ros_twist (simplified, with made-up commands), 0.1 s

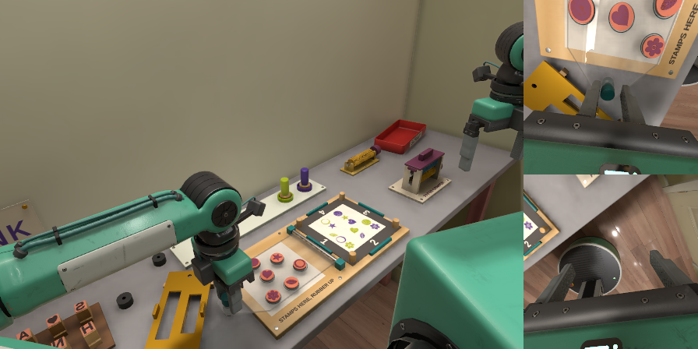R 464 -274 178, 0 0 -100, 0 -100 0, 110. L 411 275 38, 0 -1 -100, -91 -41 0, 30. Camera 3 282 518, 84 -17 -51, -24 -97 -7

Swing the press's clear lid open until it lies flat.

right_twist: {linear: {x: -0.001, y: -0.006, z: 0.000}, angular: {x: 0.00, y: 0.00, z: -0.01}}
right_gripper: {position: 0.110}
left_twist: {linear: {x: 0.008, y: -0.005, z: 0.036}, angular: {x: 0.00, y: 0.00, z: -0.01}}
left_gripper: {position: 0.030}
